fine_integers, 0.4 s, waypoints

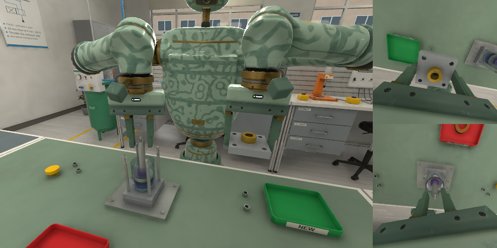R 534 -73 163, 0 -1 -100, 33 -94 1, 30. L 501 168 180, 0 0 -100, -2 -100 0, 80. Base. Camera 858 111 351, -91 -21 -37, -24 97 2
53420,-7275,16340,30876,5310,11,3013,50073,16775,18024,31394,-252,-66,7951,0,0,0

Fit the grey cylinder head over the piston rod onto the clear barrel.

53048,-9492,20834,30897,5156,21,3013,50756,11543,19018,31446,-242,-21,6934,11,-1,3
